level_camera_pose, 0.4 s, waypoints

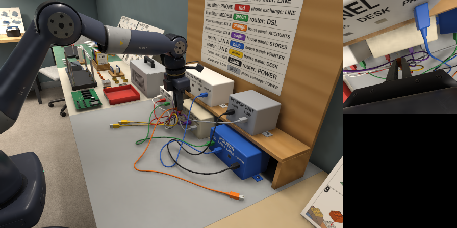R 30 388 779, 10 99 5, 44 0 -90, 13. Base. Camera 486, 0 48 88, 100 -1 0
R507597445510599505544500410013 B500500500

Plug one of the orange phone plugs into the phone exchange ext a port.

R507600445512599505544500410000
